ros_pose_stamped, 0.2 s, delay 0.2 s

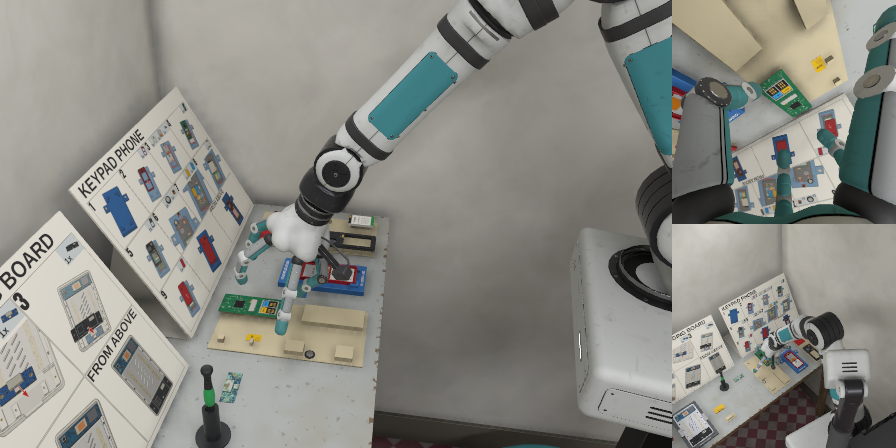R 629 44 839, 43 4 -90, 89 17 43, 88, tips 0 -52 147, 113 -37 129, 31 42 147, -31 42 147, -110 -36 132. Camera 332 740 1439, 22 -81 -55, -95 -29 5
pose: {position: {x: 0.6289, y: 0.0441, z: 0.8387}, orientation: {x: 0.627, y: 0.748, z: 0.155, w: 0.155}}
gripper: {position: 0.0881}
thumb: {thumb_x: 0.0000, thumb_y: -0.0522, thumb_z: 0.1470}
index: {index_x: 0.1126, index_y: -0.0369, index_z: 0.1294}
middle: {middle_x: 0.0306, middle_y: 0.0423, middle_z: 0.1467}
ring: {ring_x: -0.0306, ring_y: 0.0418, ring_z: 0.1467}
little: {little_x: -0.1099, little_y: -0.0355, little_z: 0.1320}

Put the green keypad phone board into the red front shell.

pose: {position: {x: 0.6413, y: 0.0495, z: 0.8136}, orientation: {x: 0.640, y: 0.764, z: 0.055, w: 0.057}}
gripper: {position: 0.1018}
thumb: {thumb_x: 0.0000, thumb_y: -0.0586, thumb_z: 0.1470}
index: {index_x: 0.1125, index_y: -0.0369, index_z: 0.1294}
middle: {middle_x: 0.0349, middle_y: 0.0480, middle_z: 0.1468}
ring: {ring_x: -0.0342, ring_y: 0.0472, ring_z: 0.1467}
little: {little_x: -0.1138, little_y: -0.0365, little_z: 0.1281}
